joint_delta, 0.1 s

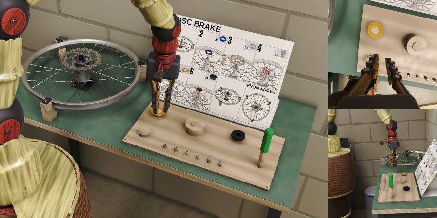R joints 37 15 36 94 1 35 -34, 461 -316 103, 1 1 -100, -7 -100 -1, 16. Torso joints 251. Base. Camera -619 -385 969, 78 4 -63, 9 -99 4

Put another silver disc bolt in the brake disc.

R565515502489488493489500 B500500500
